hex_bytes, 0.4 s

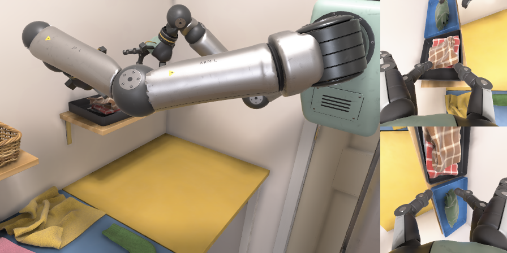R -130 301 1101, -44 86 24, -69 -50 53, 44, tips 0 -32 145, 23 103 129, 0 30 146, -23 103 129. L -256 321 975, 22 56 80, 72 46 -52, 45, tips 0 32 145, 23 -100 131, 0 -31 147, -23 -103 129. Base. Camera 1549, 3 41 91, 100 -8 0

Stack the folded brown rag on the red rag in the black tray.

8EE87288D86A839806A658008008008008008008008008008008008007D07E77EC78A863795A57800800800800800800800800800800800800800800800
